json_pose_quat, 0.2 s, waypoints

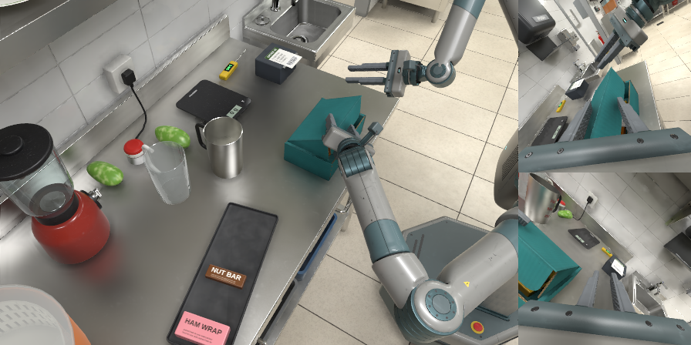R 634 -52 160, 94 -4 -35, 15 -85 51, 28. L 604 145 135, 36 -84 -40, -89 -18 -43, 60. Base. Camera 459 981 968, 27 -55 -79, -91 -42 -1
{"right": {"position": [0.634, -0.052, 0.160], "rotation": [0.172, 0.792, 0.214, 0.546], "gripper": 0.028}, "left": {"position": [0.604, 0.145, 0.135], "rotation": [0.183, 0.568, -0.613, 0.517], "gripper": 0.060}, "base": [0.000, 0.000, 0.000]}

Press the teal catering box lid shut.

{"right": {"position": [0.694, -0.083, 0.153], "rotation": [0.242, 0.767, 0.357, 0.475]}, "left": {"position": [0.592, 0.146, 0.121], "rotation": [0.216, 0.602, -0.605, 0.473], "gripper": 0.072}}
